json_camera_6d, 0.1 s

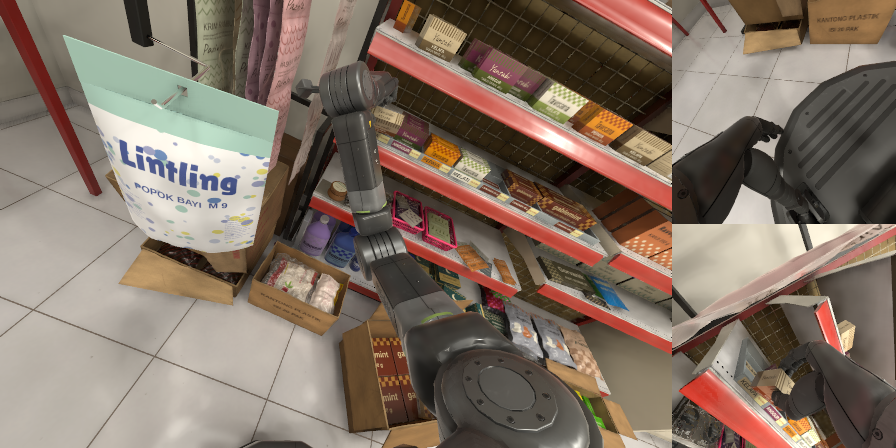R 95 -271 590, 29 23 93, 33 -94 13, 23, tips 16 29 123, 24 67 125, 8 67 125, -10 43 56, -22 41 51. L -312 621 352, 0 78 62, 51 53 -67, 96, tips 15 12 123, 21 -106 124, 4 -106 125, -13 -107 122, -28 -104 102. Base. Head -48 29. Camera 1048, 34 -63 -70
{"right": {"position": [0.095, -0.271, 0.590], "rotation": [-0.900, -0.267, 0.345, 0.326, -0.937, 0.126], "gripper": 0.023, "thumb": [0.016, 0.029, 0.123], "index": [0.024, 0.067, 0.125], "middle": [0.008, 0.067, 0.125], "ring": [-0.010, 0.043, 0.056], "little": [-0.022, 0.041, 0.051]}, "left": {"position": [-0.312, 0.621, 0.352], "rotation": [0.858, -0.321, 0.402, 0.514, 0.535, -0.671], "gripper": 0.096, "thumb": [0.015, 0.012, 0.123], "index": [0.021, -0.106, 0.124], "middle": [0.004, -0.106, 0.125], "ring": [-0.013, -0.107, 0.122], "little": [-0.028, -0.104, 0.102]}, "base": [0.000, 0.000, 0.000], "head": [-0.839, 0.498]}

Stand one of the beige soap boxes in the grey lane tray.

{"right": {"position": [0.098, -0.290, 0.610], "rotation": [-0.901, -0.268, 0.342, 0.325, -0.938, 0.121], "gripper": 0.008, "thumb": [0.020, 0.066, 0.106], "index": [0.021, 0.048, 0.119], "middle": [0.006, 0.047, 0.116], "ring": [-0.010, 0.043, 0.056], "little": [-0.021, 0.041, 0.051]}, "left": {"position": [-0.312, 0.621, 0.352], "rotation": [0.858, -0.321, 0.401, 0.514, 0.536, -0.670], "gripper": 0.096, "thumb": [0.015, 0.012, 0.123], "index": [0.021, -0.106, 0.124], "middle": [0.004, -0.106, 0.125], "ring": [-0.013, -0.107, 0.122], "little": [-0.028, -0.104, 0.102]}, "base": [0.000, 0.000, 0.000], "head": [-0.839, 0.498]}
